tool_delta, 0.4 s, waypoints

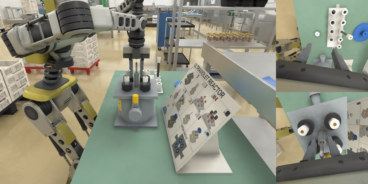R -5 290 759, 0 100 0, 100 0 -2, 32. L -2 193 1157, 0 100 -1, 97 0 -25, 59. Base. Camera 523, 0 45 89, 100 -1 0

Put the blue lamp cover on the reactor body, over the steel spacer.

R451487463500500509500 L512592548497490457500
